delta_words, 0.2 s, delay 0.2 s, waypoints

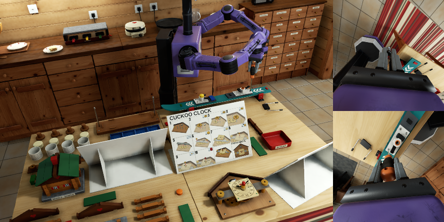R 508 849 1644, -3 100 -3, -83 -1 56, 32. L 617 910 1888, 0 100 0, 57 0 -82, 12. Base. Camera 1078, -4 57 82, 100 6 0

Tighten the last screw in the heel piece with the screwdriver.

R up 7 ccw 12 close 32 L right 1 up 1 tipaway 0 close 12 B500500500
